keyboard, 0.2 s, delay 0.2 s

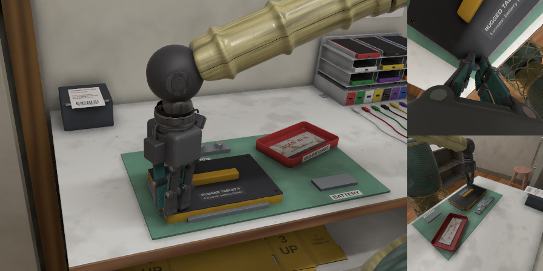R -32 463 624, 0 100 0, 66 0 -75, 13. Camera 513, 2 47 88, 100 -5 0

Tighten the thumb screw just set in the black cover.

> q22 z11
